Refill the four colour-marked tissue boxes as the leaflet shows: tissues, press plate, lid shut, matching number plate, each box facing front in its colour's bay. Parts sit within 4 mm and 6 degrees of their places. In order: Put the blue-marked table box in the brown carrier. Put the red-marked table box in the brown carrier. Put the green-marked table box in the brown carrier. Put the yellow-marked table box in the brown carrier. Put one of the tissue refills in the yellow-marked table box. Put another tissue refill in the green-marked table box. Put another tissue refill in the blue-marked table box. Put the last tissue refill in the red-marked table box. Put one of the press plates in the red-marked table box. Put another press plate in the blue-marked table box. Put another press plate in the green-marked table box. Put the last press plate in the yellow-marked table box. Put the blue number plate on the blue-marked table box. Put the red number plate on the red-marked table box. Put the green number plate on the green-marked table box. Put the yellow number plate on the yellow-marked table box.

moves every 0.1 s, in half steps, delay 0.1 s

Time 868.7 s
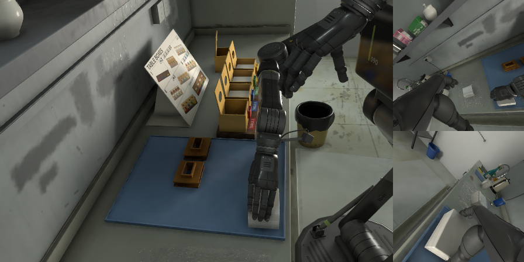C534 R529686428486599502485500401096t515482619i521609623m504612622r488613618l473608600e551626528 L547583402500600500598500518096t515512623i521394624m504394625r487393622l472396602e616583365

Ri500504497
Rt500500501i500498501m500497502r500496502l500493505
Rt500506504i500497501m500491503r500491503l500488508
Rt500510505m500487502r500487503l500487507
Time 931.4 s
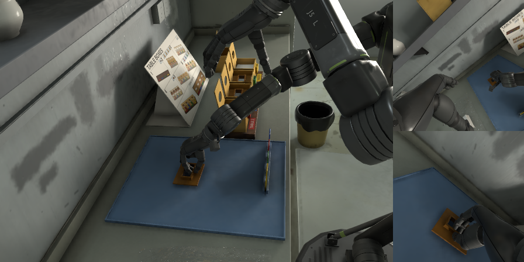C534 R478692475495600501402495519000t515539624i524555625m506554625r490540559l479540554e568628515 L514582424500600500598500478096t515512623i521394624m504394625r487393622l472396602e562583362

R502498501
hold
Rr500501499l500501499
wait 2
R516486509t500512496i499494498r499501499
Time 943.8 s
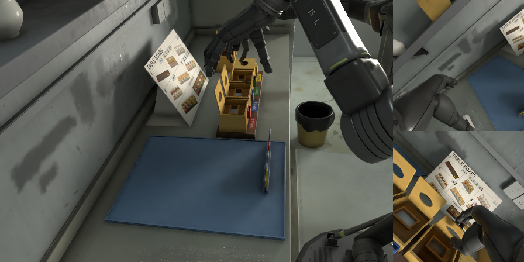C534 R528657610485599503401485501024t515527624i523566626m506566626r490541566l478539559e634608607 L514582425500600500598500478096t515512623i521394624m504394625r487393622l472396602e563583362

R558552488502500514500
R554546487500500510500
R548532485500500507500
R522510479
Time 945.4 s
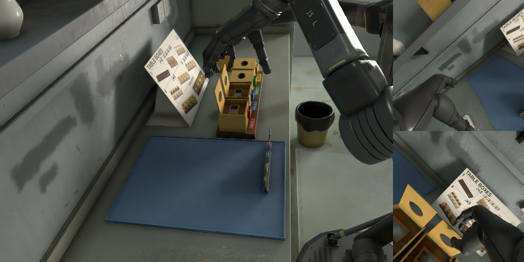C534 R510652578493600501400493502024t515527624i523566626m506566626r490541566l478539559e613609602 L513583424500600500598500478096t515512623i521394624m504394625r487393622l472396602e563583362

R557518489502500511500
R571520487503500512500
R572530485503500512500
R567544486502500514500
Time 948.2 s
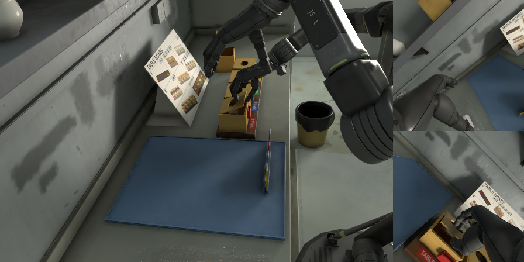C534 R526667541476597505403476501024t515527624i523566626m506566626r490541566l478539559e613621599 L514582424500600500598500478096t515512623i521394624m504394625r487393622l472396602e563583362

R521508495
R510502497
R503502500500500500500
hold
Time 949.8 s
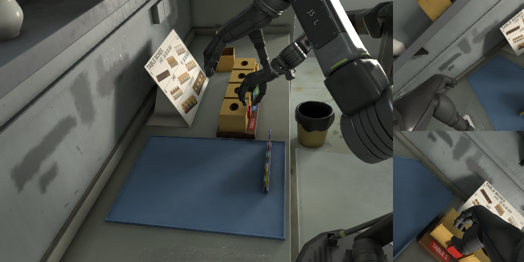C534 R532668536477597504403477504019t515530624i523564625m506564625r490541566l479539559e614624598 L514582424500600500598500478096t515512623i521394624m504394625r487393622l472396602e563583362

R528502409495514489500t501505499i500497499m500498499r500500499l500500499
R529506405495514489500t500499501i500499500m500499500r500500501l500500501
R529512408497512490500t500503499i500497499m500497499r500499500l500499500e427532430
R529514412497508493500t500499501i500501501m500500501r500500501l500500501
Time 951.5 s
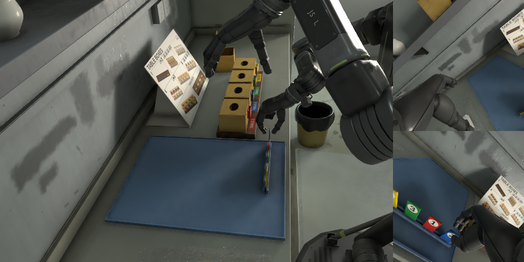C534 R544678503489599502402489518016t515531625i523562625m506562626r490541566l479539560e591640574 L514582424500600500598500478096t515512623i521394624m504394625r487393622l472396602e563583362

R502518501
hold
hold
Rt500504500i500498501m500496500
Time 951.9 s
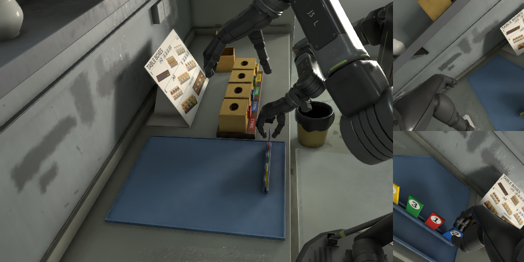C534 R544681503489599502402489517016t515531625i523562625m506562626r490541566l479539560e592641575 L514582424500600500598500478096t515512623i521394624m504394625r487393622l472396602e563583362

Rt500506500i500496501m500494500
Rt500506500i500495500m500494500
Rt500506499i500493499m500494499
Rt500505500i500493500m500494500
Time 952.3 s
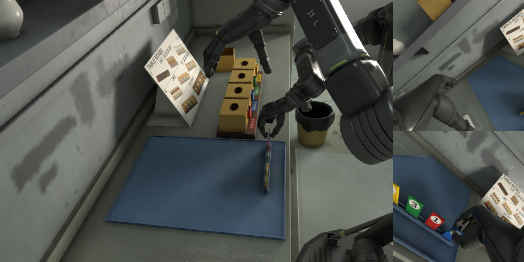C534 R544681503489599502402489517005t515537625i524558626m506556626r490541566l479539560e592641575 L514582424500600500598500478096t515512623i521394624m504394625r487393622l472396602e562583362

Rt500505500i500494500m500495500
Rt500503499i500498499m500499499
Rt501510496i499497498m500497497r500500498l500500498
Rt502516493i498495496m499494495r500500497l501500497
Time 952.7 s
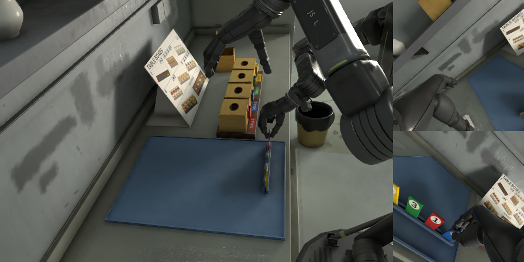C534 R544681503489599502402489517001t515538625i524554626m506554626r490541566l479539560e592640575 L514582424500600500598500478096t515512623i521394624m504394625r487393622l472396602e562583362

Ri498493497m499492496r500500497
R502500501t501515494i498492497r500500497l501501497
R502486501r500500497
R502474501m500492496r500500497l500500498
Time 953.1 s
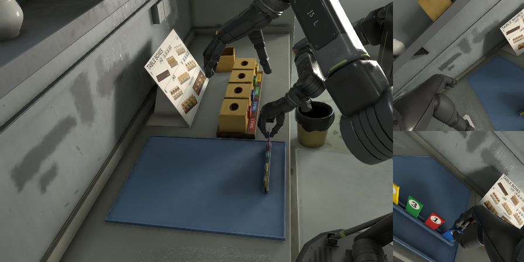C534 R544681503489599502402489517000t515540624i523555625m506554625r490541562l479540556e592641575 L514582424500600500598500478096t515512623i521394624m504394625r487393622l472396602e562583362

R504476501r500500497l500500498
R504482501
R502492501r500501497l500501498
hold
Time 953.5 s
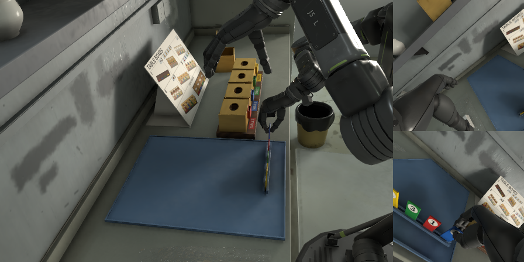C534 R545675503489599502402489517000t515540624i523555625m507554625r490540559l479540553e591639575 L514582424500600500598500478096t515512623i521394624m504394625r487393622l472396602e562583362

hold
R500494520r500501498l500501499
R498486540
R497484566502500501500e533466551
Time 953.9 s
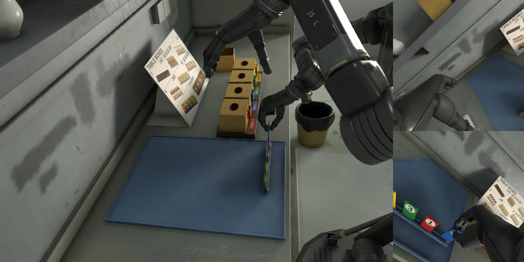C534 R544674505489599502402489517000t515540624i523555625m507554625r490542557l478541552e592638576 L514583424500600500598500478096t515512623i521394624m504394625r487393622l472396602e563583362

R495484585503500500500
R494484597504500498500
R494484601504500498500
R494484604504500498500
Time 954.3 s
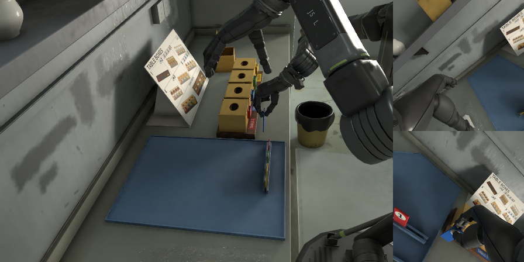C534 R542671524490599505402489517000t515540624i523555625m507554625r490542556l478542551e601631589 L514582424500600500598500478096t515512623i521394624m504394625r487393622l472396602e563583362

R495486600506500499500e567452551
R497486601506500499500
R497488601507500497500
R495488603510500497500
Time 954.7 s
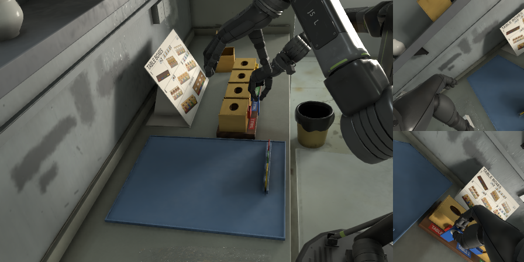C534 R541667546491599508402490516000t515540624i523555625m507554625r490542556l478542551e616621600 L514582424500600500598500478096t515512623i521394624m504394625r487393622l472396602e563583362

R498486599511500498500
R501484599514500498500
R501484592515500496500
R500486572512500497500
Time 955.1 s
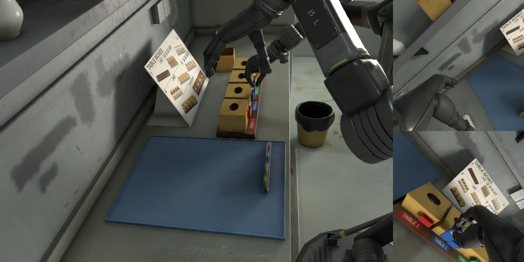C534 R540664568494598518402491515000t515540624i523555625m507554625r490542556l478542551e628614605 L514582424500600500598500478096t515512623i521394624m504394625r487393622l472396602e563583362

R500490552508500499500
R499494532506500499500
R501498516
R501500506
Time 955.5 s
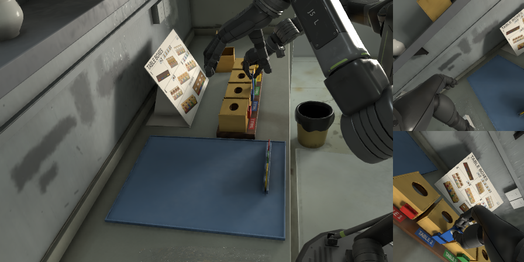C534 R540661579495597523401492514000t515540624i523555625m507554625r490542556l478542551e633612607 L514582424500600500598500478096t515512623i521394624m504394625r487393622l472396602e563583362

hold
hold
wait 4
R501508498503500500500
R500516497
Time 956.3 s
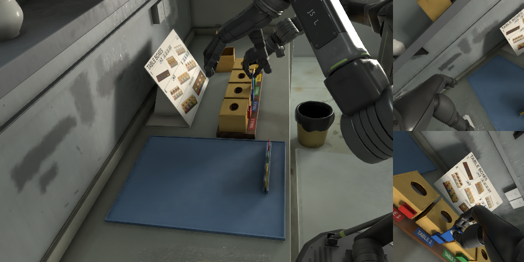C534 R540661579495597523401491515000t515540624i523555625m507554625r490542556l478542551e633611607 L514582424500600500598500478096t515512623i521394624m504394625r487393622l472396602e563583362

R497514498503498500500
R494506498
R497508498503500500500t502514495r499501500
R498514496
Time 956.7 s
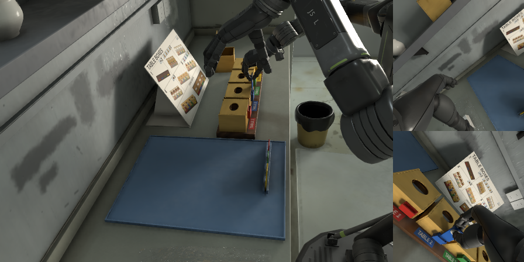C534 R539664579495597525401492514000t515540624i523555625m507554625r490542556l478542551e632613606 L514582424500600500598500478096t515512623i521394624m504394625r487393622l472396602e563583362

R500512493503500500500
R501504491500500500500
R503502500489500502500
R503504512478500504500
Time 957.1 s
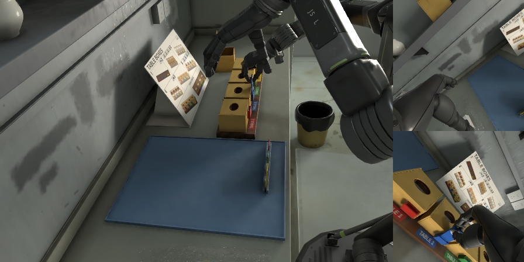C534 R539665578495597525401492514000t515540624i523554625m507554625r490543556l478542551e631614606 L514582424500600500598500478096t515512623i521394624m504394625r487393622l472396602e563583362

R506508522474500506500
R506512522473500507500
R506520516481500506500
R505526511490500503500
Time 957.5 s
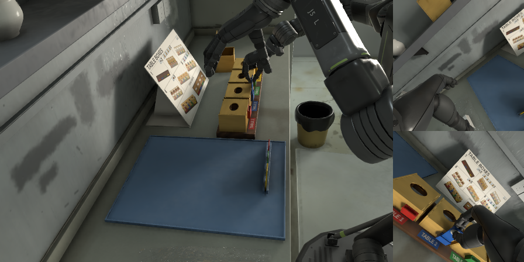C534 R539667581492599507402491516000t515540624i523554625m507554625r490543556l478542551e638611607 L514582425500600500598500478096t515512623i521394624m504394625r487393622l472396602e563583362

R504524505494500501500
R502516501
R500508500
hold
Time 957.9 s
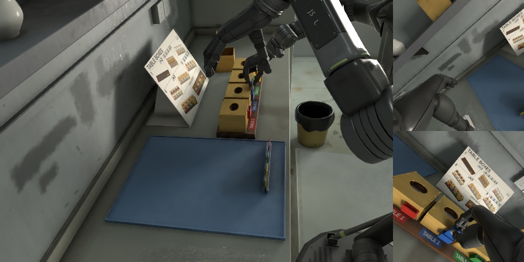C534 R540671582491600503402491516000t515540624i523554625m507553625r490543556l478542551e640612607 L514582424500600500598500478096t515512623i521394624m504394625r487393622l472396602e563583362

hold
Rt501511496i499494498m499494497
Rt500504499i500498499m500498499
Rt500499500i500501500m500501500
Rt500499500m500501500
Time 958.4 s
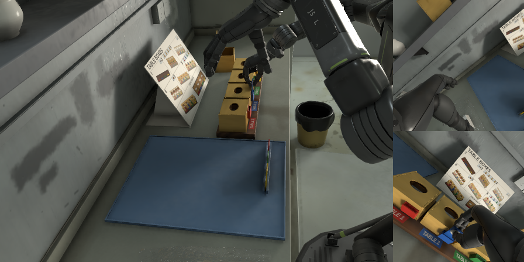C534 R540671582491600503402491516001t515539624i524555625m507554625r490543556l478542551e640612607 L514582424500600500598500478096t515512623i521394624m504394625r487393622l472396602e563583362

Rt500498500i500502500m500502500
Rt500498500i500502500m500502500
Rt500496500i500504500m500504500
Rm500504500r500498502l500499501
Rr500499504l500500503
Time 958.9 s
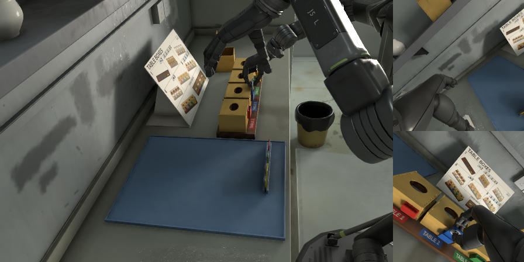C534 R540671582491600503402491516007t515536624i524558625m507557625r490543556l478542551e640612607 L514582424500600500598500478096t515512623i521394624m504394625r487393622l472396602e563583362

Ri500501500r500499503l500499503
Rr500499506l501497504
Rl501498504
Rr500500504l501499503
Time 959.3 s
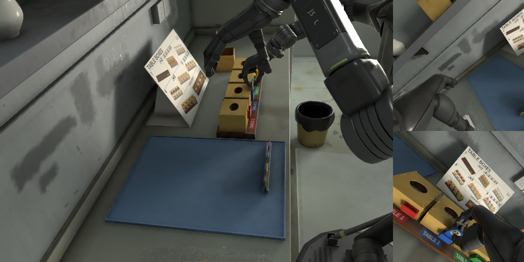C534 R540671582491600503402491516012t515534624i524560625m507560625r490541561l478540555e640612607 L514582425500600500598500478096t515512623i521394624m504394625r487393622l472396602e563583362

Rr500500502
Rr500500502l500500502
R502498501
R503480500
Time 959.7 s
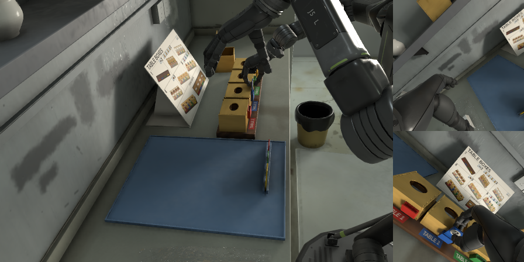C534 R540671582491600503402491516012t515534624i524560625m507560625r490540566l478539559e640612607 L514582424500600500598500478096t515512623i521394624m504394625r487393622l472396602e563583362

R501464496t500498500i500502500m500502500
R500464483e496484502
R502474467t500498500
R501488437
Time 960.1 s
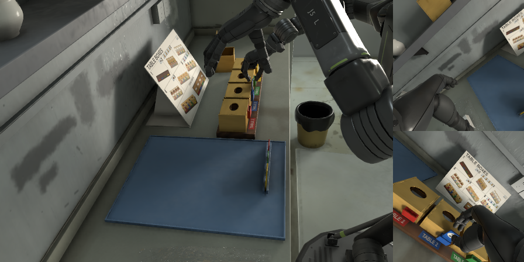C534 R540665580491600503402490516015t515532624i524562625m507562625r490540566l478539560e640610608 L514582425500600500598500478096t515512623i521394624m504394625r487393622l472396602e563583362

R501502410
R500508394
R499508391
R500510390 L501502498
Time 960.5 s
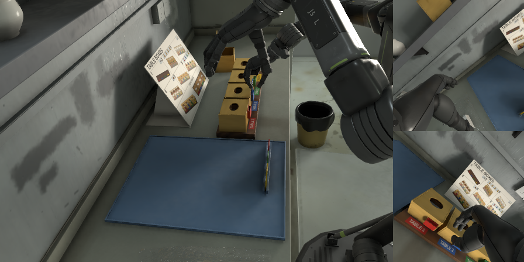C534 R540664560491600503402491516016t515531624i524562625m507562625r490540566l478539560e632613606 L514582424500600500598500478096t515512623i521394624m504394625r487393622l472396602e563583362

R500512390e418532471
R502512391500502500500e412534461
R502510388e411538456
R503514389499502502500e410540443
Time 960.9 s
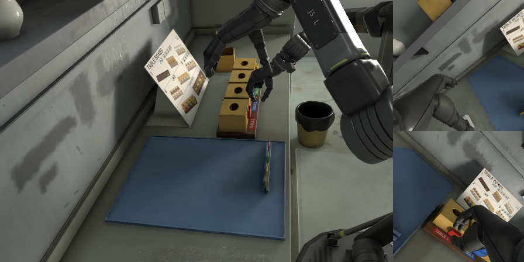C534 R540666536491600503402490517016t515531624i524562625m507562625r490540566l478539560e614621600 L514582424500600500598500478096t515512623i521394624m504394625r487393622l472396602e563583362

R502514391499502502500
R503514389
R501512392500502500500
R501512392e426528408
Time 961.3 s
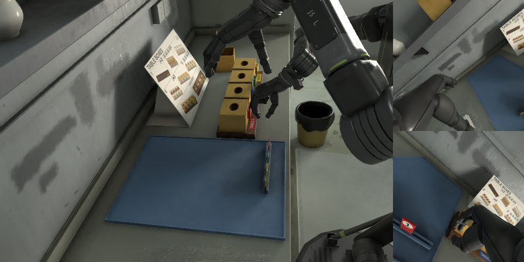C534 R541669512490599503402490518016t515531624i524562625m507562625r490540566l478539560e595630585 L514582424500600500598500478096t515512623i521394624m504394625r487393622l472396602e563583362

R503512396499502502500e436522407
R502510415e453518422
R503508438e467514439
R502504462
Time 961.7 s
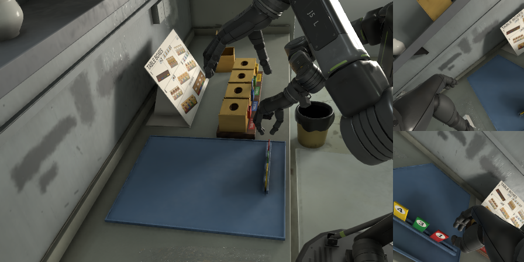C534 R541671491490599503402489519016t515531624i524562625m507562625r490540566l478539560e582636565 L514583424500600500598500478096t515512623i521394624m504394625r487393622l472396602e563583362

R501504481
R502504494
R503502500
hold
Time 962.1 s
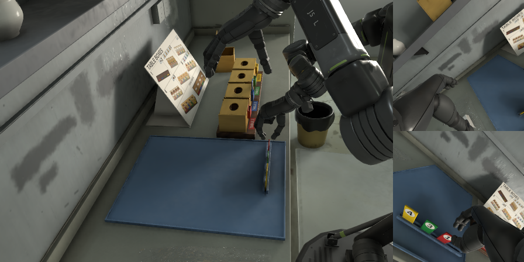C534 R541671487490599502402489519016t515531624i524562625m507562625r490540566l478539560e580638560 L514582424500600500598500478096t515512623i521394624m504394625r487393622l472396602e562583362

hold
R502516501500498500500
R503534502
R503540502499498502500
R503538502
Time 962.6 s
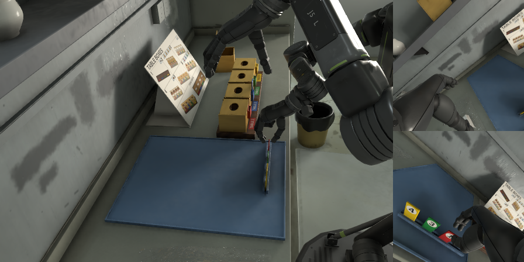C534 R541676487490599502402489518016t515531624i524562625m507562625r490540566l478539560e581639560 L514582424500600500598500478096t515512623i521394624m504394625r487393622l472396602e563583362

R502528501
R502518501
hold
hold
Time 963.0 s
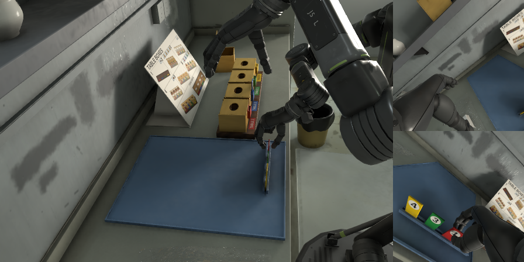C534 R541681487489599502402489518016t515531624i524562625m507562625r490540566l478539560e583642560 L514582424500600500598500478096t515512623i521394624m504394625r487393622l472396602e563583362

Rt500503500i500497500m500497500
Rt500505500i500495500m500495500
Rt500505500i500494500m500495500
Rt500505500i500494500m500495500
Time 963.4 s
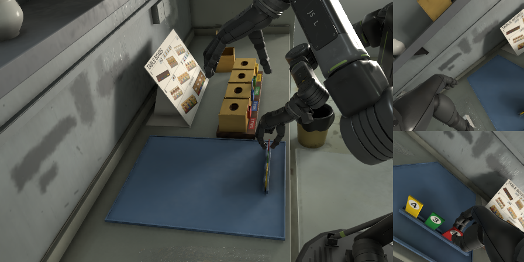C534 R541681487489599502402489518009t515535624i524559626m507558625r490540566l478539560e583642561 L514582424500600500598500478096t515512623i521394624m504394625r487393622l472396602e562583362

Rt500504500i500494500m500495500
Rt500504500i500494500m500494500
Rt500503499i499498499m499499499
Rt501509497i499496498m499497498r500500498l501501499
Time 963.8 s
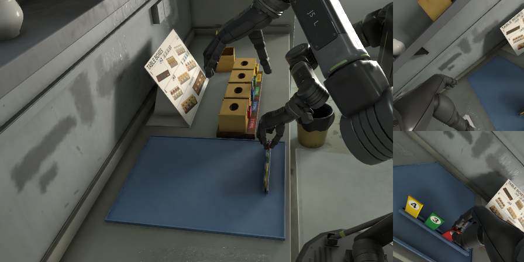C534 R541681487489599502402489518001t515537625i524553627m507553626r490540566l478539560e583642561 L514582424500600500598500478096t515512623i521394624m504394625r487393622l472396602e562583362

Rt502515494i498494496m499495496r500500497l501500497
Rt502517493l501500497
R502500501t502518494i498491496m500493497r500500497l501500497
R502486501t501516494r500500497
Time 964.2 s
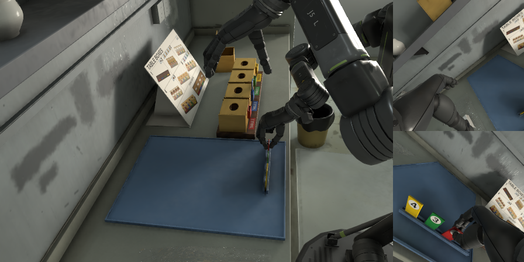C534 R541681487489599502402489518000t515540624i524554626m506554625r490540563l479539557e583642561 L514582424500600500598500478096t515512623i521394624m504394625r487393622l472396602e562583362

R504474501t501515495l500500498e488482499
R504474501r500500497l500500498
R503482502
Rt502516494r500501497l500501498
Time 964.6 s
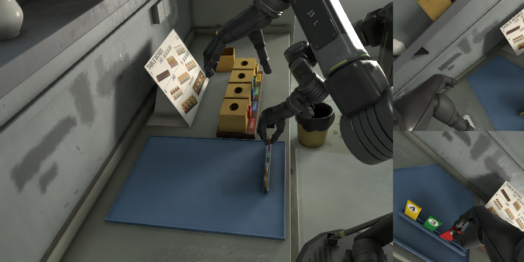C534 R542676487489599502402489518000t515539624i524553626m507553625r490540560l479539554e581639561 L514582424500600500598500478096t515512623i521394624m504394625r487393622l472396602e562583362

R502500501
hold
Rr500501498l500501499
R501500506
R499492519
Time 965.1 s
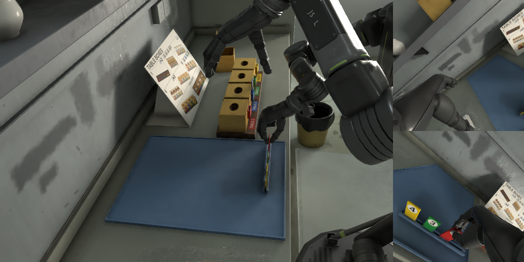C534 R542675487489599502402489518000t515539624i524553626m507553625r490541557l478541552e581639560 L514582424500600500598500478096t515512623i521394624m504394625r487393622l472396602e562583362

R495484538r500502499l500501499
R492480563501500498500
R488478585504500498500
R486476596506500499500e536458573
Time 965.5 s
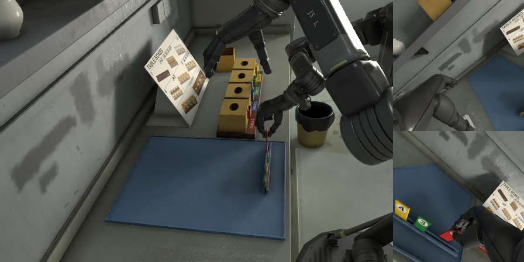C534 R540672495490599502402489518000t515539624i524553626m507553625r490543556l478542551e584637568 L514583424500600500598500478096t515512623i521394624m504394625r487393622l472396602e563583362

R485474600506502499500e541454574
R488476599507502497500e544458566
R488480595511504495500e539462555
R491484582516504494500
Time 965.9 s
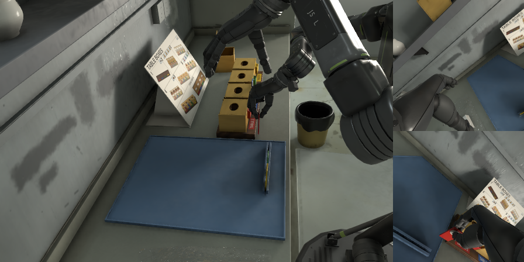C534 R537667516491599507402490518000t515539624i524553626m507553625r490543556l478542551e592628583 L514583424500600500598500478096t515512623i521394624m504394625r487393622l472396602e563583362

R495490568522506494500
R493490571522506494500
R491488577516504494500
R491488570510502497500
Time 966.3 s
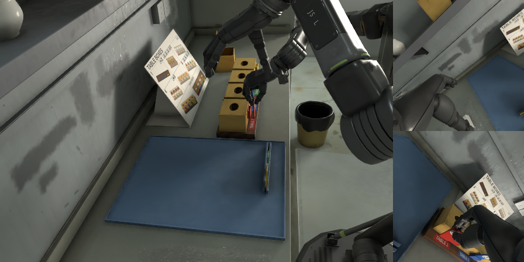C534 R534664534496598521403491521000t515539624i524553626m507553625r490543556l478542551e597622589 L514583424500600500598500478096t515512623i521394624m504394625r487393622l472396602e563583362

R495492555506502499500
R497496535
R499498519503500500500
hold
